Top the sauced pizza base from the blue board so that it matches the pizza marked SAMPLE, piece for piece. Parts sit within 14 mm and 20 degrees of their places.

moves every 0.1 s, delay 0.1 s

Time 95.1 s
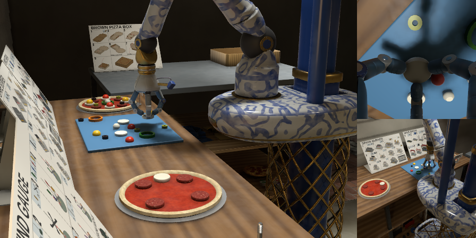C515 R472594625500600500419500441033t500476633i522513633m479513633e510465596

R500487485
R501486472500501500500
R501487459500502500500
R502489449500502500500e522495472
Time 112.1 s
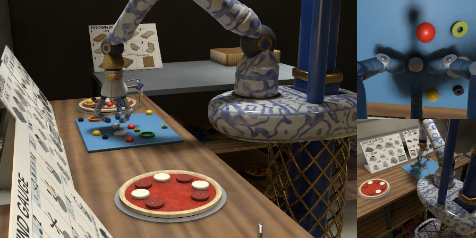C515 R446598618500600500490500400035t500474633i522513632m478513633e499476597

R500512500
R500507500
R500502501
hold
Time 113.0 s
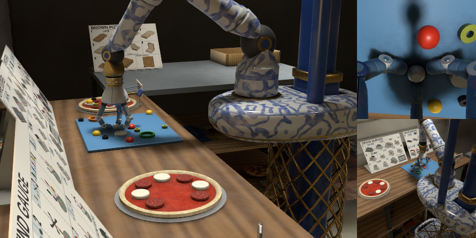C515 R446602618499600500490500400026t500480633i518511633m482511633e496479597

Rt500499498i497498497m503498497
Rt500502496i494497494m506497494
R500498500
R500494500t500505498i493497497m507497497
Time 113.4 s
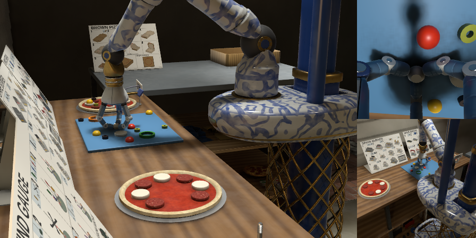C515 R446602618499600500490500400020t500481632i516508632m485509632e496479597

R500486500m506497497
R500477500
R501479500
hold
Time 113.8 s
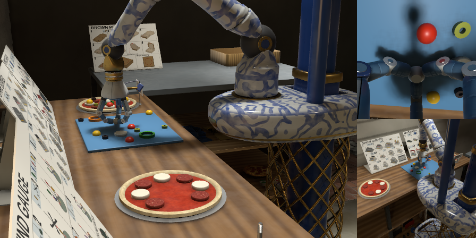C515 R446596618499600500490500400019t500483632i515508632m485508632e499475597

R499498500
hold
hold
R503494493
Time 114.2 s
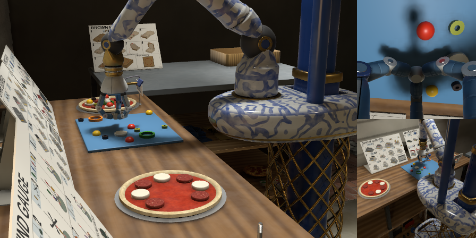C515 R446594618499600500490500400019t500483632i515508632m485508632e500474597

R506487485500501500500
R510485474500502500500
R514487463500503500500
R518489453500505500500e522489473
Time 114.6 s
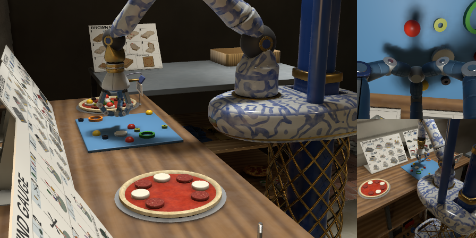C515 R448589611499600500489500401019t500483632i515508632m485508632e505470594

R521491447500507499500
R522493445500508499500
R521495446500508500500
R522497444500509500500
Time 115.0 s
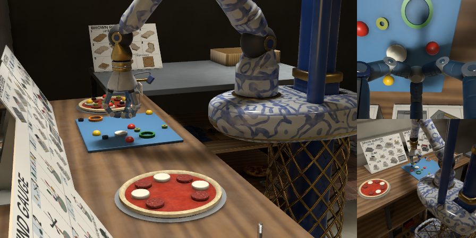C515 R457585589499600500479500402019t500483632i515508632m485508632e515466582

R521497444500510499500e522500474
R521498445499510499500e522503473
R522500444499510500500e521504475
R522500444500510500500e520505476
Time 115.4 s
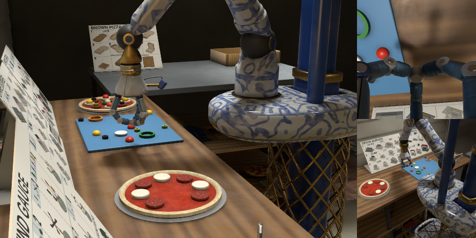C515 R466584564500600500465500407019t500483632i515508632m485508632e525465570

R522501444500510500500e520507476
R521501444499510500500e519509476
R521502445499510500500e518511477
R521503445499509500500e518514477
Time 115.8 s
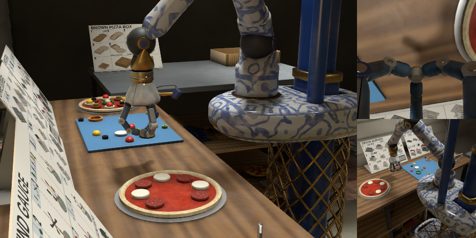C515 R476584539500600501450501413019t500483632i515508632m485508632e535469559

R521505445499509500500
R521507445499508500500
R521510446499507500500
R520512451499506500500
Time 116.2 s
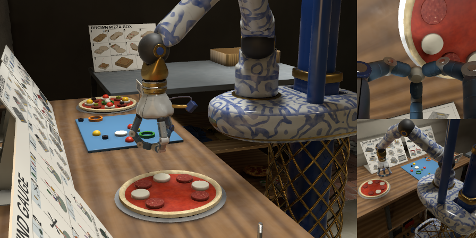C515 R485587514500600501439500421019t500483632i515508632m485508632e542476548

R517514458499504500500
R512517467499502501500
R508520477i493496496m506497497
R504521489499500500500e501517490
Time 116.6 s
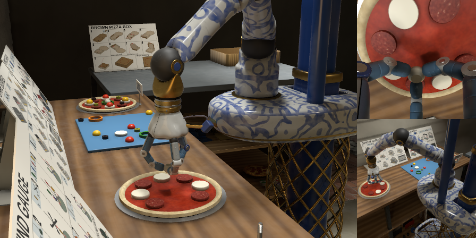C515 R493593495500600501433500425019t500483632i515508632m485508632e545487540

R501520497
R500514500
R499509501t500503499i495497497m505498498
Rt500501499i498499499m502499499
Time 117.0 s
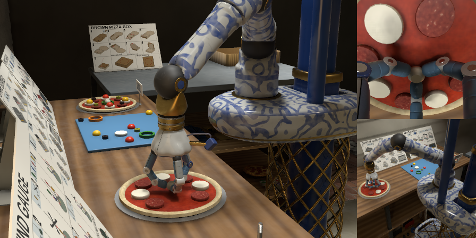C515 R494601492500600501433500425018t500483632i515508632m485508632e545493536

Rt500499500i501500500m499500500
Ri501501500m499501500
Rt500498500i502501500m498501500
Rt500497500i502501500m498501500
Rt500495500i504503500m496502500
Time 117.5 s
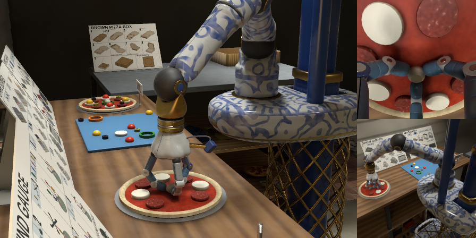C515 R494602492500600500433500425022t500481632i517509632m483509632e545493536

Rm496502500
R500500500i503502500m497502500
hold
hold
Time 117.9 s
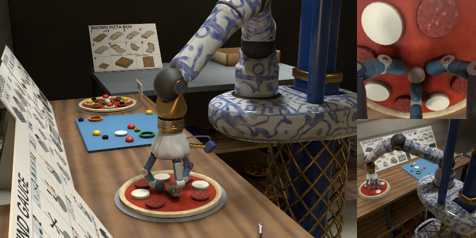C515 R494602492500600500433500425031t500476632i520512632m479512632e545493536

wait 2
R500489500
R500478503t500497500i503501500m498502500
R497472515t500492501i507504501m493504501
R493472530500498500500t500489506i511506506m489506506
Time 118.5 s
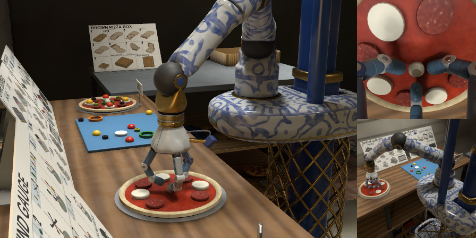C515 R494598493500600500433500425033t500475632i521512632m479512632e545490538

R490476546500496500500t500491506m491505506
R489481557501495499500e497468526
R488487563501493499500
R487491564501492500500t500498501
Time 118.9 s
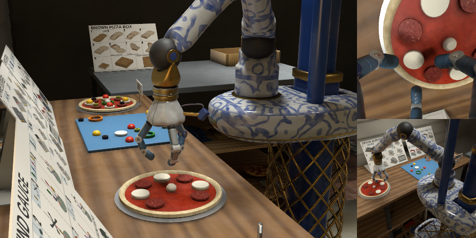C515 R490587511499600499437499422056t500464638i532518638m469518638e545476548

R486494565501492500500t500499500
R487496564502491499500
R487498565502490499500e486485526
R487500565501490500500e485488525
